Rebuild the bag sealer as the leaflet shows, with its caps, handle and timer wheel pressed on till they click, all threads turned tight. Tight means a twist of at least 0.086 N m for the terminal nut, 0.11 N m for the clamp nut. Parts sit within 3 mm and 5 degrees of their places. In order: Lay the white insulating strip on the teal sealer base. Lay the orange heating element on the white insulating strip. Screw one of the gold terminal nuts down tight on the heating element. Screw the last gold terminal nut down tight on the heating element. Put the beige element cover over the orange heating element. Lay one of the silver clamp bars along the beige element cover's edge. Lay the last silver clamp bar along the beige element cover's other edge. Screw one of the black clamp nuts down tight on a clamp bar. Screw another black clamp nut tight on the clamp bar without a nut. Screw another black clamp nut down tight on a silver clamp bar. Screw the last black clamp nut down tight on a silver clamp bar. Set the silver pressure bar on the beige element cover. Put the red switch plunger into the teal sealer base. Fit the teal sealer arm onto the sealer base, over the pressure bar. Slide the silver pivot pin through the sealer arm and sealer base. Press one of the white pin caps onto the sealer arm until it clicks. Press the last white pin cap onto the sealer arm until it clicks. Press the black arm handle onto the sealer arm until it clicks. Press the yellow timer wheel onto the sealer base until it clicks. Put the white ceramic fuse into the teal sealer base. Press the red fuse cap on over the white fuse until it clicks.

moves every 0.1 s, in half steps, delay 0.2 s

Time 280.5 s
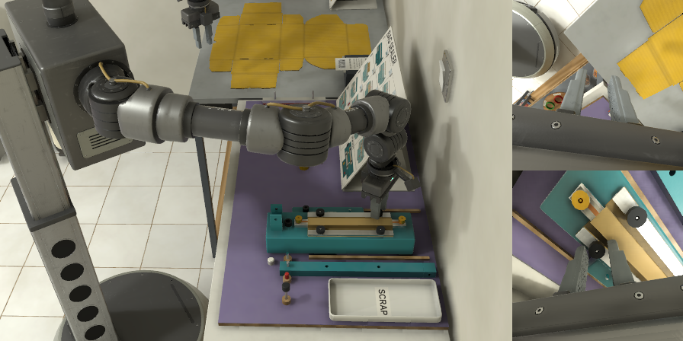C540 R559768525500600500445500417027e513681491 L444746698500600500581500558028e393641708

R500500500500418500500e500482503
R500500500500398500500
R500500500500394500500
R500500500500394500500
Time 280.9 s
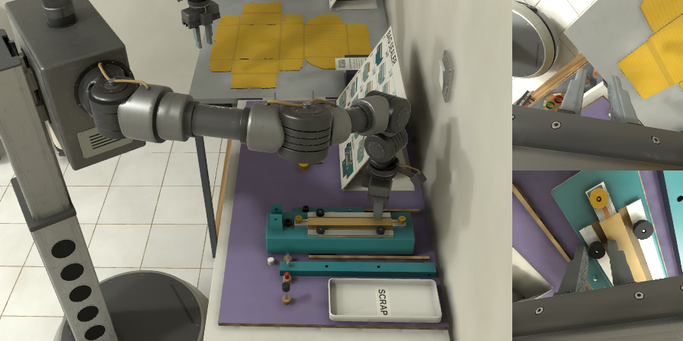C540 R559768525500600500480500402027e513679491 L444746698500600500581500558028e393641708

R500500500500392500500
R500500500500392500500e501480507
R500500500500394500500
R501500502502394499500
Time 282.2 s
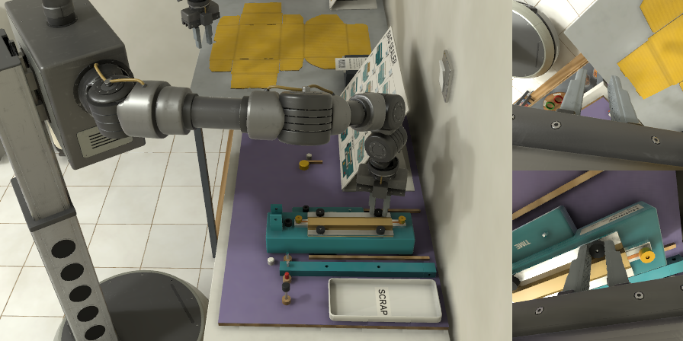C540 R559768525500600500596500474019e514672493 L444746698500600500581500558028e393641708

R499500498500606500500
R500500500500606500500
R499500498500606500500e502512496
R500500500500604500500
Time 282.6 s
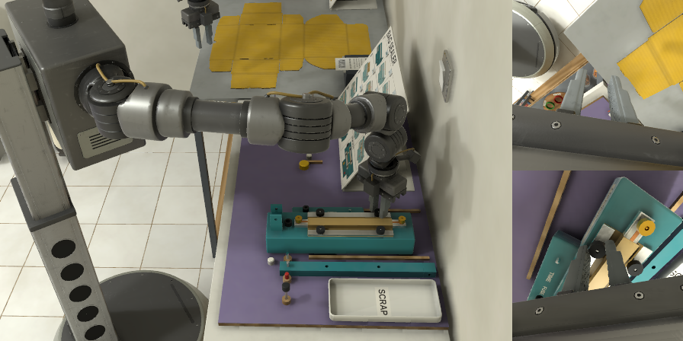C540 R559768525500600500556500417021e514675492 L444746698500600500581500558028e393641708

R502500499500604500500
R502500499500606500500
R500500497500600500500
R499500498500564500500
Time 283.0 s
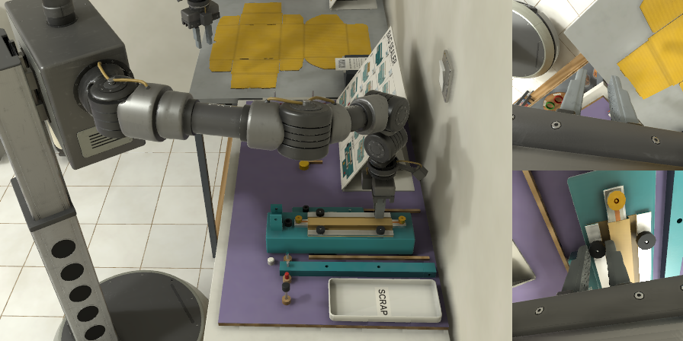C540 R559768525500600500487500401020e514678492 L444746698500600500581500558028e393641708

hold
hold
hold
R499500498500504500510
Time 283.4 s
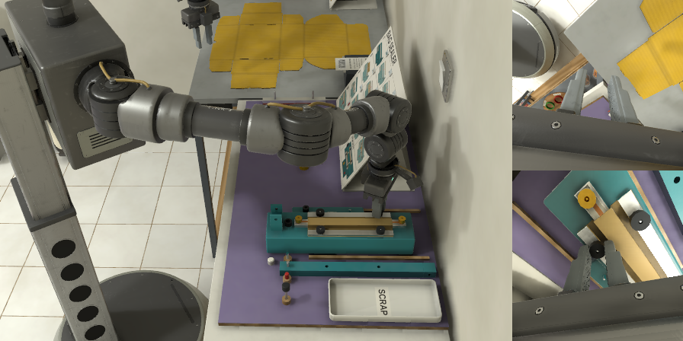C540 R559768525500600500452500412019e513681491 L444746698500600500581500558028e393641708

R499500498500502500507
R499500498500502500500
hold
R501490502
R501476502
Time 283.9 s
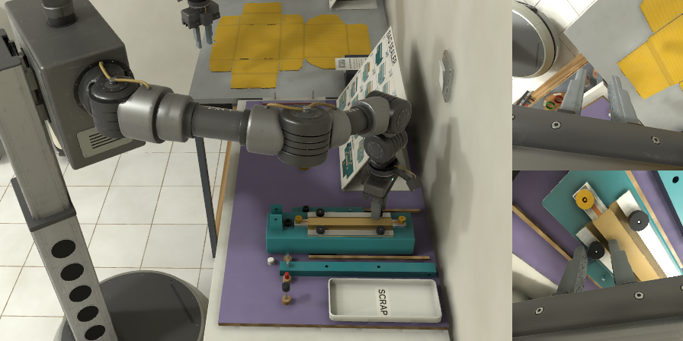C540 R559768525500600500452500412029e513681491 L444746698500600500581500558028e394641708

R498460513500484500505e503468503
R489452533500456500500e505448512
R482456555500428500500e505440530
R478468572500410500500e507450544
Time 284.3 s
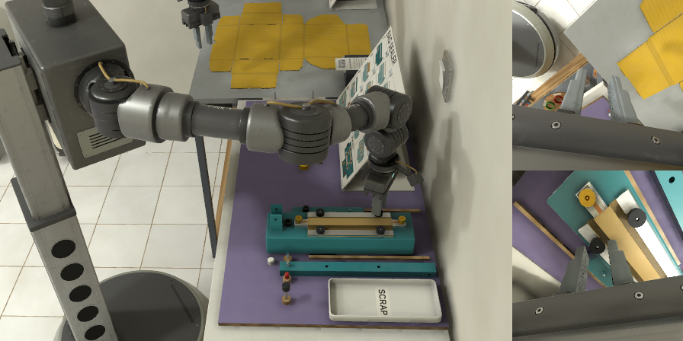C540 R559764526500600500454500411026e513678491 L444746698500600500581500558028e394641708

R476480579500400500500e506464550
R477484581500396500500
R477486578500396500500
R476484579500396500500
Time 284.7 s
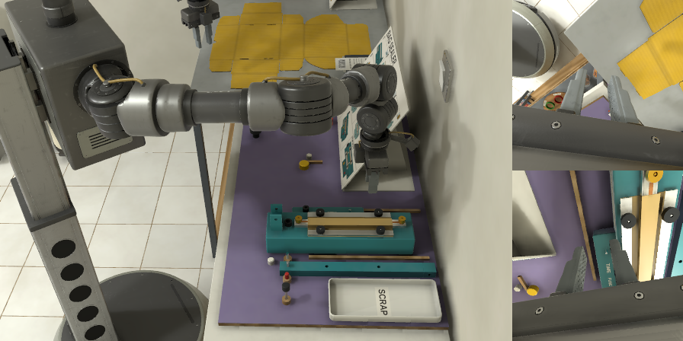C540 R555757539500600500513500401031e515667498 L444746698500600500581500558028e393641708

R476484579500398500500
R476484579500398500500
R477482581500396500500
R477482581500396500500
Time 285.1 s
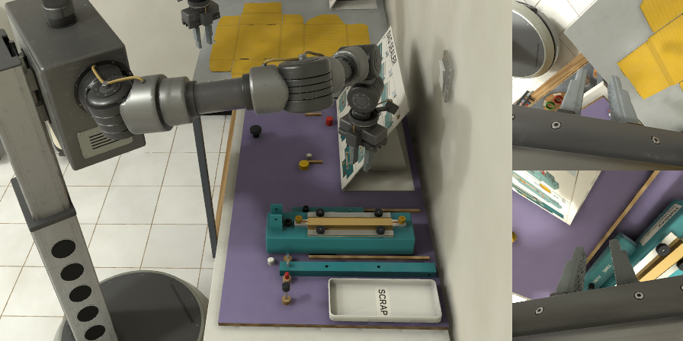C540 R550754555500600500576500435031e515663510 L444746698500600500581500558028e393641707

R476484579500398500500
R476484579500396500500e485470571
R477484578500396500500e484478570
R476484579500396500500e482488568
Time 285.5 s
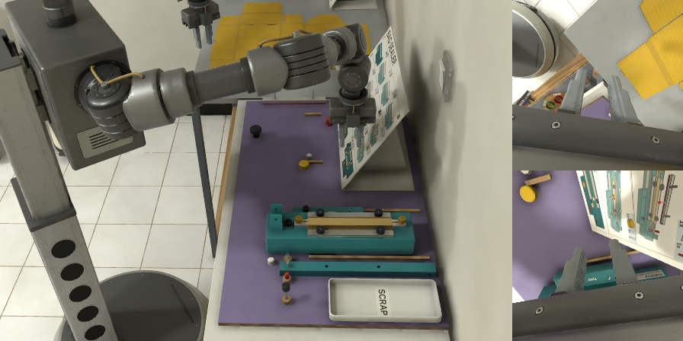C540 R546751572500600500600500504031e514659524 L444746698500600500581500558028e393641707

R476484579500398500500
R477484578502400499500e478492566
R481486567502414499500e480498557
R485490547500434500500e484502543
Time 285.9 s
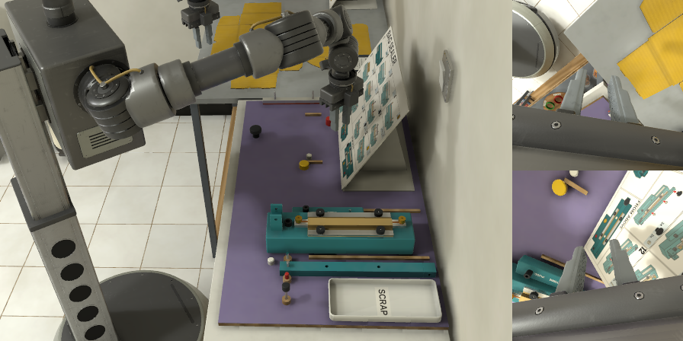C540 R541748588500600500571501570031e510655539 L444746698500600500581500558028e393641708

R491494526500462500500e489500528
R498498510500484500500e495498510
hold
hold
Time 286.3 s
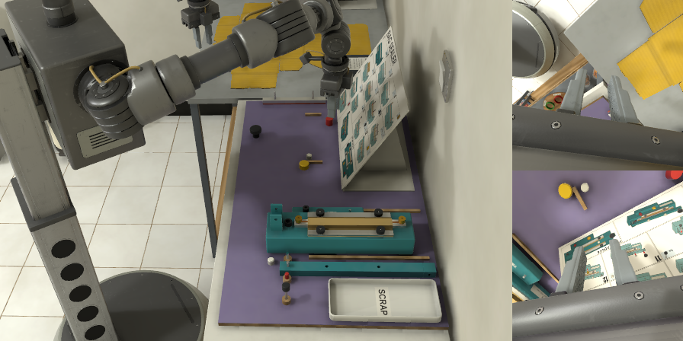C540 R538745599500600500531500595031e507655549 L444746698500600500581500558028e393641708

hold
hold
hold
R498498501
hold
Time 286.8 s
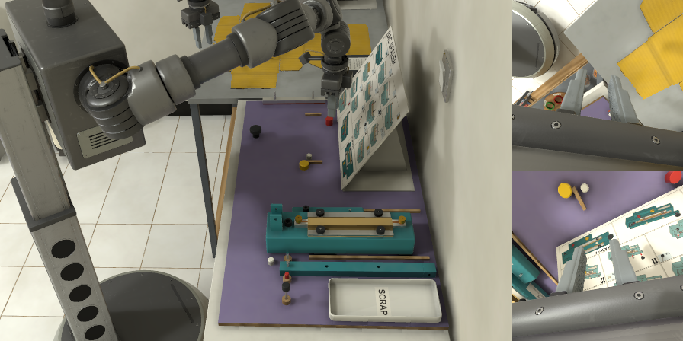C540 R538745599500600500529500596031e506655549 L444746698500600500581500558028e393641708

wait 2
B500500504
B500500515
B500500532
R498498504 L495500504 B500500548
